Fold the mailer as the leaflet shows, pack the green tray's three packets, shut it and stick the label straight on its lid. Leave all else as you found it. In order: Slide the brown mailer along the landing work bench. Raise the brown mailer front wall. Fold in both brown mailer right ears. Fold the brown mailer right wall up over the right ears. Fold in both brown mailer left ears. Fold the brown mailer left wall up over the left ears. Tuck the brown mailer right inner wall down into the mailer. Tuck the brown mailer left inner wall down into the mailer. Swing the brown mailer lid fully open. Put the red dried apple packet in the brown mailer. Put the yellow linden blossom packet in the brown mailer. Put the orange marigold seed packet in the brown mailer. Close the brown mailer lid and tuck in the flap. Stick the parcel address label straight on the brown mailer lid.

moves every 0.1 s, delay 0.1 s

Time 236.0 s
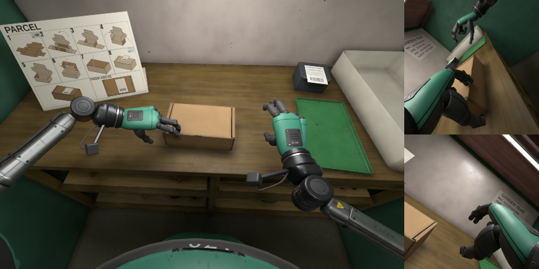C555 R546595329498565576498424565060t514509624i523584625m507584625r490540566l478540559e612572222 L468613329533594513407534490080t515501624i523406625m506406625r490460566l478461559e391576251 E503550

L488474514496496503500m500499500
L484469520495495504500m499498500
L484469522494494504500
L485472519495495503500
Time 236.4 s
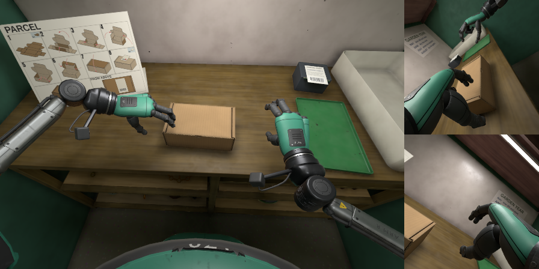C555 R546594330498564577498423564060t514509624i523584625m507584625r490540566l478540559e613572222 L465605333530595511406531486080t515501624i523406625m507407625r490460566l478461559e389572255 E503550

L488478515496496502500
L492486510498497502500
hold
L499499501
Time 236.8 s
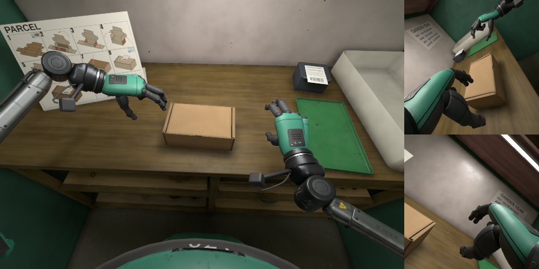C555 R546595330498564577498423564060t514509624i523584625m507584625r490540566l478540559e613572222 L459594340525597506406526478080t515501624i523406625m506406625r490460566l478461559e389569261 E503550

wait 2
Ri500501500m500499500
Rt500495501i498507501m499487496
Rt501487500i495515500m498470480
Rt501482499i494518499m499465462
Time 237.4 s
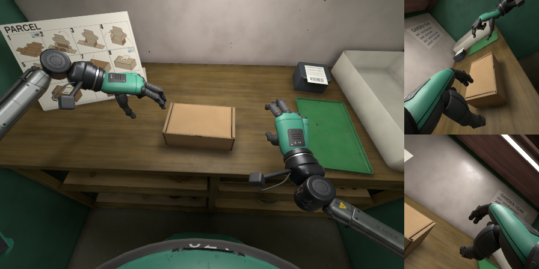C555 R546595330498564577498423564061t514508625i523587626m506581624r490540566l478540559e613572222 L459594341525597506406526477080t515501624i523406625m506406625r490460566l478461559e389568261 E503550

Rt501484498i494513497m501475460
Rt500491498m501489474
hold
Ri499501500m500499493
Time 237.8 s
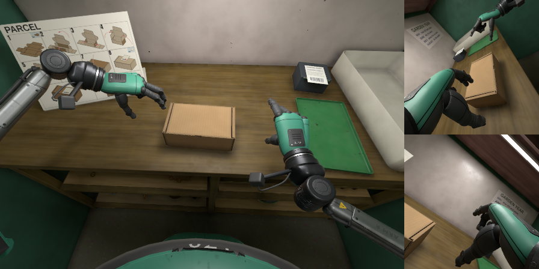C555 R546595330498564577498423564071t515489623i516605624m506545581r490540566l478540559e613572222 L459594341525597506406526477080t515501624i523406625m506406625r490460566l478461559e389568261 E503550

hold
hold
R508501506500501500500t500509502i500490502
R518502514500502500500t500514502i500488502e506493506
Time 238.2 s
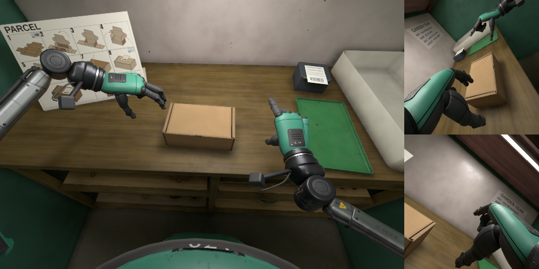C555 R546595330498564577498423564072t515488623i515606624m506544575r490540566l478540559e613572222 L459594341525597506406526477080t515501624i523406625m506406625r490460566l478461559e389568261 E503550

R528503522500503500500t500516501i500489501e507490509
R534503527500504500500t500512500i500490500
R538504530500504500500t500510500i500489500
R538504530500504500500t500511500i500489500
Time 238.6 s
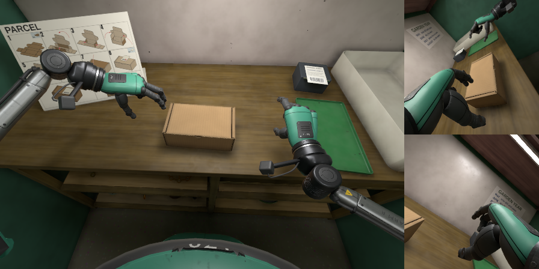C555 R555596336500564577500423564050t515503625i515593626m506544574r490540566l478540559e615569225 L459594341525597506406526477080t515501624i523406625m506406625r490460566l478461559e389568261 E503550

R538504530500504500500t500512500i500489500
R538504530500505500500t500502500i500498500
R538504530500505500500t500514498i501485498m500500498r500501498l501500499
R538504530500504500500t500501500i500496500m501500500r500501500l501499500e499501513
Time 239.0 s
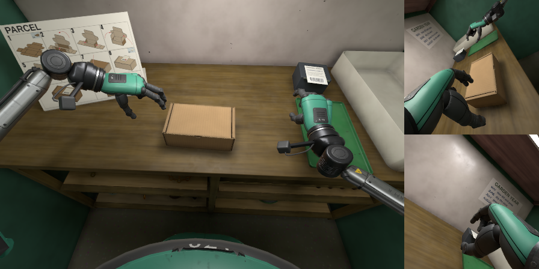C555 R573598350505564576505423564030t515516625i515579626m506544574r490540566l478540559e615569228 L459594341525597506406526477080t515501624i523406625m506406625r490460566l478461559e389569261 E503550

R538504530500504500500t500502500i500497500r500500501
R538504530500504500500m500500501
R538503530500505500500
R537503530500505500500
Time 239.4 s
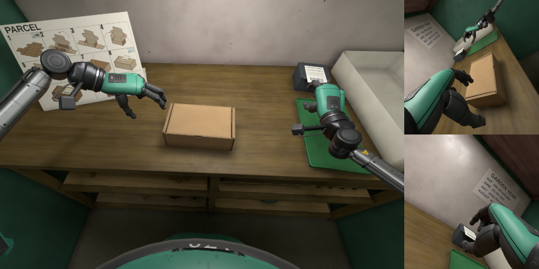C555 R587599361509564576508423564024t515519624i515574625m507544574r490540566l479539559e614570234 L459594341525597506406526477080t515501624i523406625m506406625r490460566l478461559e389569261 E503550

R537504530500504500500
R537505530501504500500e490507522
R533510529504504499500e481516523
R527518528506504498500e475519525
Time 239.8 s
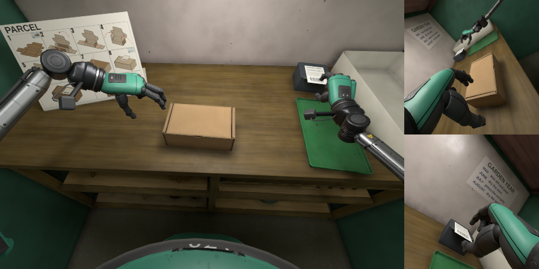C555 R603601374513564575512423563025t515519625i515574625m506544574r490540566l479539560e610573242 L459594341525597506406526477080t515501624i523406625m506406625r490460566l478461559e389569261 E503550

R517525522508503498500e474516525
R507524516509501498500e480507525
R500516508507499498500e488503516
R498506503e496501507
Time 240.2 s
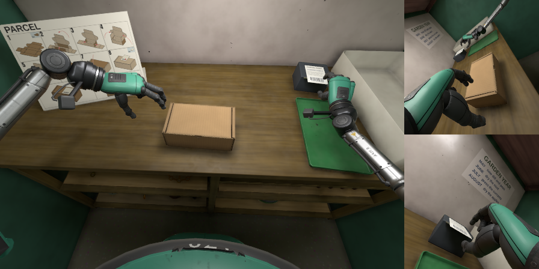C555 R613609385518556581513417554025t515519625i515574625m506544574r490540566l479539560e601579252 L459594341525597506406525477080t515501624i523406625m506406625r490460566l478461559e389568261 E503550

hold
hold
R501502506t500503500i500498500
R501505512t500506500i500495500
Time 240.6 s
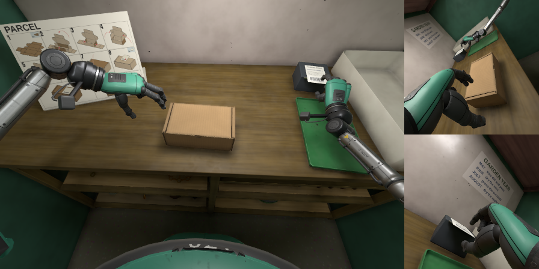C555 R612610386518553583512415552025t515519625i515574625m506544574r490540566l479539560e600579254 L459594341525597506406526477080t515501624i523406625m506406625r490460566l478461559e389568261 E503550

R502505518 L500500500
R502505519t500505500i500495500
R503502517t500504500i500495500
R502501512t500505499i500495499r500500499
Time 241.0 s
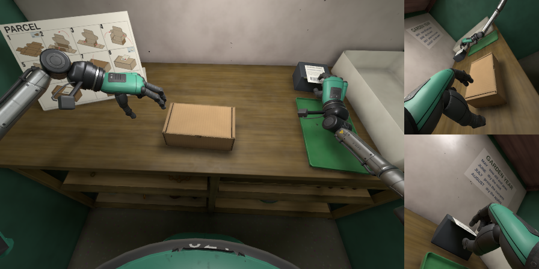C555 R613612392518553583512415552017t515525625i516569625m506544574r490540566l479539560e597577262 L459594341525597506406525477080t515501624i523406625m506406625r490460566l478461559e389568261 E503550

R502499507t501517495i502483495m500500498r500500498l500501498
Rt500503499i500497499m500500501r500501500l500501500
R500500500500499500500t501511497i501489497m500500498r500501499l500500499
Rt499492503i498508503m500500501r500500501l500500501
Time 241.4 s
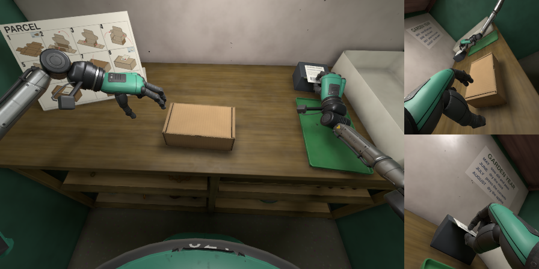C555 R614612395518553583512415552000t516536622i517557623m506543573r490540565l479539558e595575267 L459594341525597506406526477080t515501624i523406625m506406625r490460566l478461559e389568261 E503550

R500500500500500500500t499493502
Rl500500501
hold
Rt500504500i500497500
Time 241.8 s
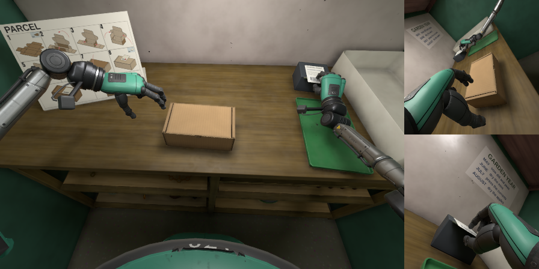C555 R614613395518553583511415552009t515530624i515564625m506544574r490540566l479539559e595575267 L459594341525597506406526477080t515501624i523406625m506406625r490460566l478461559e389568261 E503550

Rt500506500i500494500
Ri501494500
Rt500504500i501494500
Rt500504500i501494500
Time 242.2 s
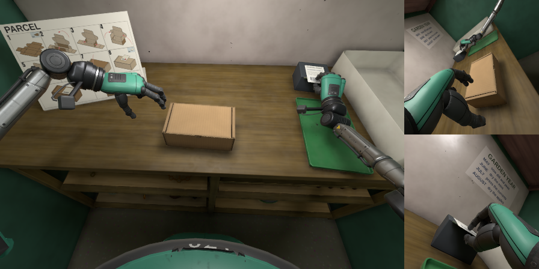C555 R614613395518553583511415552002t515534624i516559626m506544574r490540566l479539560e595575267 L459594341525597506406526477080t515501624i523406625m506406625r490460566l478461559e389568261 E503550

Rt500504500i501494500
Rt500504500i500499499
Rt500504500i500500499
Rt500505500
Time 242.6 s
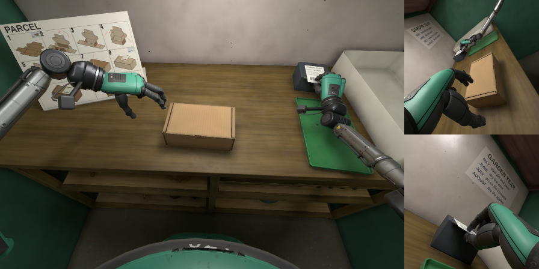C555 R614612395518553583511415552000t515538625i516556626m506544574r490540566l479539560e595575267 L459594341525597506406526477080t515501624i523406625m506406625r490460566l478461559e389568261 E503550

R500500500t501508497i502486496m500500499r500500499l500500499
Rt502517492i504475490m500500497r500500497l500500497
Rt503525487i506468484l501500497
Rt503523489i506470485m500500497r500500497
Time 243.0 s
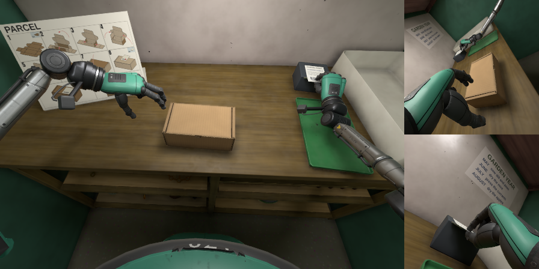C555 R614612396518553583512415551000t516542623i517554626m506544572r490540564l478539558e595575267 L459594341525597506406526477080t515501624i523406625m506406625r490460566l478461559e389568261 E503550

Rm500500497r500500497l501501498
Ri505472485m500500497l501500498
Rm500500497r500500497l500500498
Rm500500497r500500497l500500498
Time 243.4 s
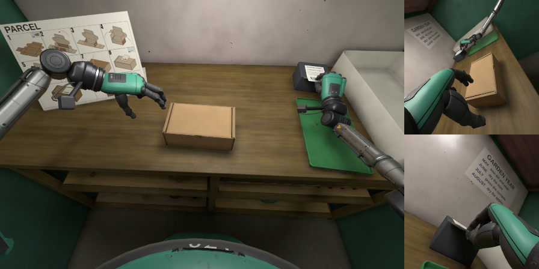C555 R614612396518552583512415551000t515542623i516553626m506544569r490540561l479540555e595575267 L459594341525597506406526477080t515501624i523406625m506406625r490460566l478461559e389568261 E503550

hold
Rm500500497r500501498l500501498
R500501502
R501499505
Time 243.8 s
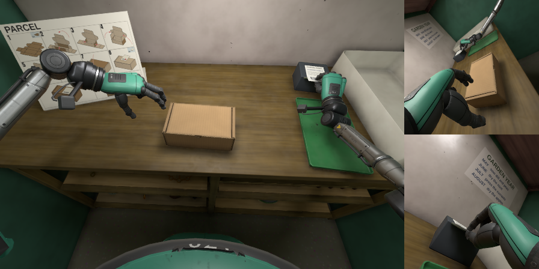C555 R614611396518552583512415551000t516542623i517553626m506544565r491541558l479540553e595575267 L459594341525597506406526477080t515501624i523406625m506406625r490460566l478461559e389568261 E503550

R502494508m500501498r499501498l500501499
R502489510
R502486510 L501500502499500500500
R502485508t502521490i505473486r500502499
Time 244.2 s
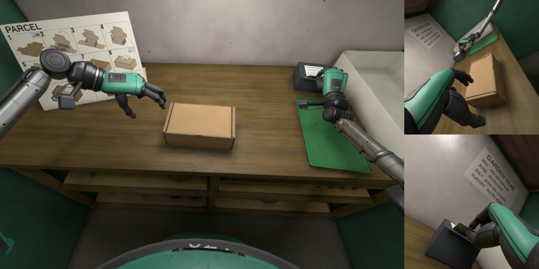C555 R615608398518553583512415552000t516543623i517552625m506545563r490541556l478541551e595573269 L459594341525597506406526477080t515501624i523406625m506406625r490460566l478461559e389568262 E503550

R501482505
R501479503
R500478501
R500475499
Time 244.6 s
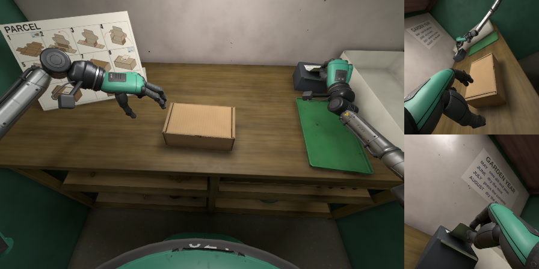C555 R615601400518553583512415552000t515544622i517552625m506545563r490543556l478541551e596573268 L459594341525597506406525477080t515501624i523406625m506406625r490460566l478461559e389568262 E503550

R499470497
R499465495e495513488
R499467494e494512490
R500472495e503503492
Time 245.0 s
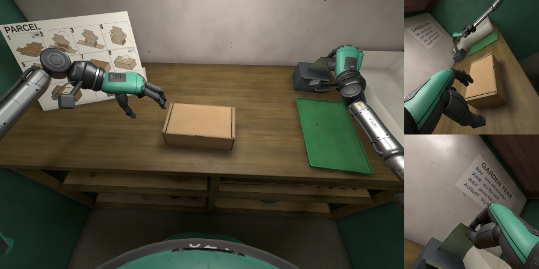C555 R615588399517553583512415552000t515544622i517552625m506545563r490543556l478541551e597576264 L459594341525597506406525477080t515501624i523406625m506406625r490460566l478461559e389569262 E503550

R500483497e507497496
Re504498498 L500500500
hold
hold
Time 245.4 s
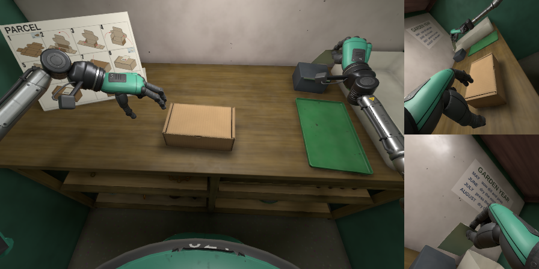C555 R615583398518553583511415552000t515544622i517552625m506545563r490543556l478541551e598576261 L459594341525597506406525477080t515501624i523406625m506406625r490460566l478461559e389568261 E503550

hold
hold
R487500493501500500500 L502500502500501500500t500495500i501505500m500506500
R472500485501499500500 L505501505500502501500t500489500i501511500m500511500
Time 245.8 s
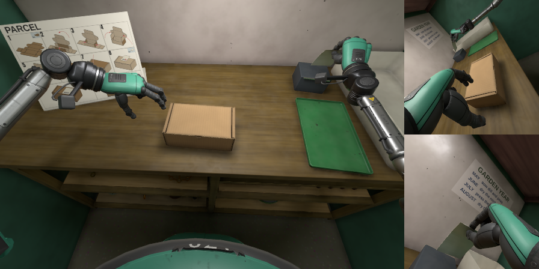C555 R614583398518553583512415552000t515544622i517552625m506545563r490543556l478541551e598576261 L459594341525597506406525477080t515501624i523406625m506406625r490460566l478461559e389568261 E503550

R456500477501499500500 L507501507500503503500t500489500i500512500m500512500
R446499472502498500500e508506476 L508501509500504504500t500489500i500512500m500512500
R440500468502498499500 L509501510500505503500t500490500i500512500m500512500
R440499468502498499500t504519491i506472485 L510501510500505503500t500490500i500512500m500512500
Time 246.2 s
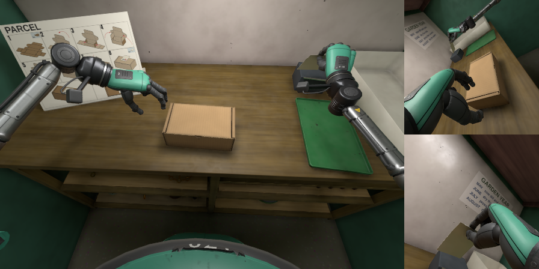C555 R595582388516551584510414550000t515544622i517552625m506545563r490543556l478541551e601578253 L462595344521598504404522482052t515488625i524421625m506421625r490460566l478461559e392569266 E503550

R440499468502498500500 L510501510500505504500t500491500i500511500m500511500
R439499468503498500500e490514485 L509500510500504504500t500490500i500506500m500505500
R439499468e487514488 L509501510499504503500t500498499
R439499469503498500500e483515490 L510501510499505503500t501486497i499509498m500508498r500500498l501500499
